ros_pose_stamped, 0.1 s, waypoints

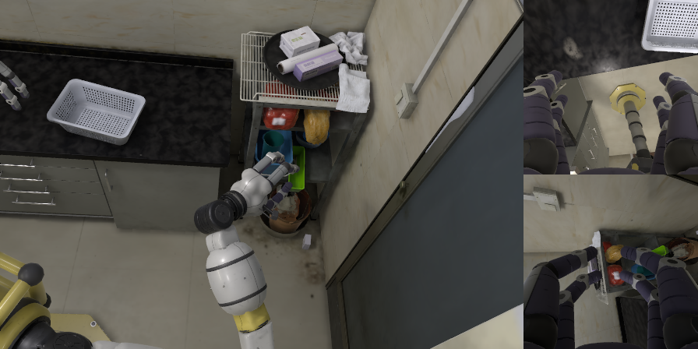R 801 -627 326, 89 -33 -32, -33 1 -94, 47, tips 29 -40 233, 29 33 232, -29 33 232, -29 -33 232. L 650 429 300, 0 0 -100, 21 -98 0, 202, tips 29 117 235, 29 -117 235, -29 -117 235, -29 117 235. Camera -26 -740 1553, 54 12 -83, 39 -91 12
right_pose: {position: {x: 0.8014, y: -0.6268, z: 0.3263}, orientation: {x: -0.497, y: 0.642, z: -0.497, w: 0.306}}
right_gripper: {position: 0.0473}
right_thumb: {thumb_x: 0.0295, thumb_y: -0.0397, thumb_z: 0.2327}
right_index: {index_x: 0.0295, index_y: 0.0332, index_z: 0.2320}
right_middle: {middle_x: -0.0295, middle_y: 0.0327, middle_z: 0.2320}
right_ring: {ring_x: -0.0295, ring_y: -0.0332, ring_z: 0.2320}
left_pose: {position: {x: 0.6501, y: 0.4286, z: 0.2999}, orientation: {x: -0.994, y: -0.106, z: 0.001, w: 0.002}}
left_gripper: {position: 0.2017}
left_thumb: {thumb_x: 0.0295, thumb_y: 0.1168, thumb_z: 0.2345}
left_index: {index_x: 0.0295, index_y: -0.1167, index_z: 0.2346}
left_middle: {middle_x: -0.0295, middle_y: -0.1167, middle_z: 0.2346}
left_ring: {ring_x: -0.0295, ring_y: 0.1169, ring_z: 0.2345}

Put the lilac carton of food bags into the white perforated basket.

right_pose: {position: {x: 0.8496, y: -0.6155, z: 0.3487}, orientation: {x: -0.524, y: 0.593, z: -0.541, w: 0.285}}
right_gripper: {position: 0.0644}
right_thumb: {thumb_x: 0.0295, thumb_y: -0.0450, thumb_z: 0.2344}
right_index: {index_x: 0.0295, index_y: 0.0451, index_z: 0.2342}
right_middle: {middle_x: -0.0295, middle_y: 0.0449, middle_z: 0.2342}
right_ring: {ring_x: -0.0295, ring_y: -0.0450, ring_z: 0.2341}
left_pose: {position: {x: 0.6503, y: 0.4288, z: 0.2995}, orientation: {x: -0.994, y: -0.106, z: 0.000, w: 0.000}}
